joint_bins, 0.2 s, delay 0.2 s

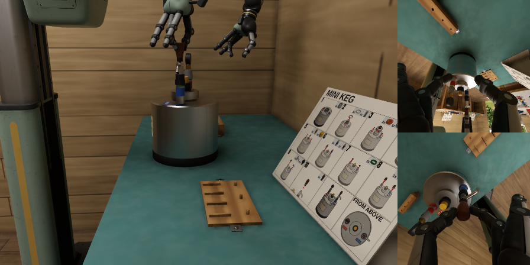R joints 127 18 -114 130 -59 20 -32, 369 -55 380, -1 0 -100, -62 -78 1, 19, tips 0 -20 144, 23 92 138, 0 17 146, -23 93 137. L joints 110 22 -142 58 -65 65 -101, 606 253 346, -31 -32 -89, 71 -70 0, 42, tips 0 31 145, 23 -102 129, 0 -29 147, -23 -101 131. Torso joints 825. Base. Camera 355 -1030 388, 7 96 -28, 100 -7 0

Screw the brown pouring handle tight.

124 128 130 127 125 127 208 10 128 128 128 128 125 129 128 128 128 128 126 129 127 128 128 128 128 128 128 86 128 128 128 128 128 128 128 128 128 128 128 128 129 128 128 128
